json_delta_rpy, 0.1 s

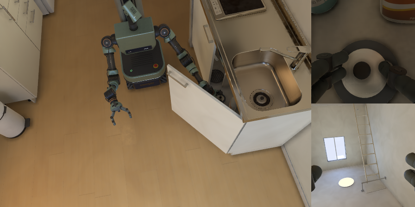R 785 -191 479, 95 30 -1, -30 95 -1, 105, tips 0 -62 146, 12 61 146, -12 61 147. L 550 641 33, 3 62 -79, 94 -29 -19, 39, tips 0 28 145, 12 -26 147, -12 -29 147. Camera 1495 103 2041, -45 -2 -89, 16 98 -11

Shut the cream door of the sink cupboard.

{"left": {"grip": 0.62, "thumb": {"thumb_x": 0.0, "thumb_y": 4.3, "thumb_z": -0.1}, "middle": {"middle_x": 0.0, "middle_y": 1.1, "middle_z": 0.1}}}
